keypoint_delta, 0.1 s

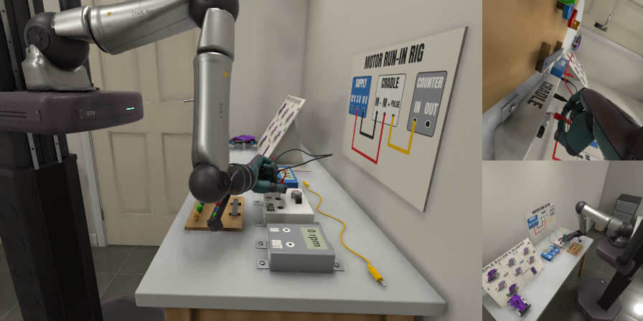R 113 237 606, 95 25 21, -20 -5 98, 0, tips 18 35 106, 19 53 108, 7 45 62, -10 43 56, -22 42 51. Base. Camera 315, 0 28 96, 100 -1 0

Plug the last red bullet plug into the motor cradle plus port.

R497509502503493498503495498t503516492i505481484m500500500r500500500l500500500
